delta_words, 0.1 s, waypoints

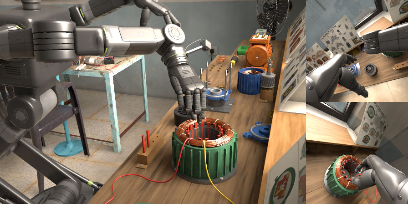R 93 359 732, 6 99 -12, 33 -13 -94, 8, tips 17 30 125, 15 63 126, 6 44 74, -10 40 66, -22 39 59. L 3 197 961, 0 100 0, -98 -1 21, 96, tips 15 12 123, 21 -106 124, 4 -106 125, -13 -107 122, -28 -104 102. Base. Camera 488, -2 39 92, 100 6 0

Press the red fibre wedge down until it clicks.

R left 40 up 10 ccw 12 open 1t499501500i500500500m501500499r500500499l500500500 L left 2 up 2 tipaway 0 B500500500
